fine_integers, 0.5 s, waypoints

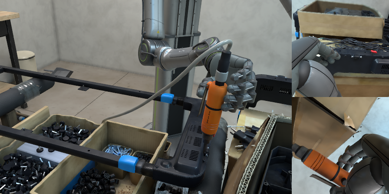R 747 -435 360, 47 -88 2, 88 46 -4, 38, tips 16 28 148, 25 83 149, 6 83 149, -15 84 145, -33 80 130. L 709 168 308, -26 -60 -76, -86 50 -10, 114, tips 18 13 147, 25 -124 148, 5 -124 149, -15 -125 145, -33 -123 122. Camera 1112 -763 596, -81 38 -46, 41 91 4
74700,-43535,35995,8076,14073,-8858,3757,1560,2767,14804,2548,8265,14905,559,8343,14916,-1457,8364,14508,-3330,7972,13028,70857,16763,30763,12144,-22057,5785,11420,1791,1259,14702,2508,-12408,14843,479,-12448,14910,-1493,-12533,14464,-3343,-12295,12239

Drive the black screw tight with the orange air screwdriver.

75068,-43693,35995,8066,14062,-8855,2282,1459,5161,14202,2473,6999,14595,563,7553,14654,-1449,7865,14396,-3321,7956,13025,70844,16736,30798,12145,-22061,5785,11420,1789,1258,14701,2510,-12407,14843,479,-12448,14911,-1495,-12533,14464,-3344,-12295,12239
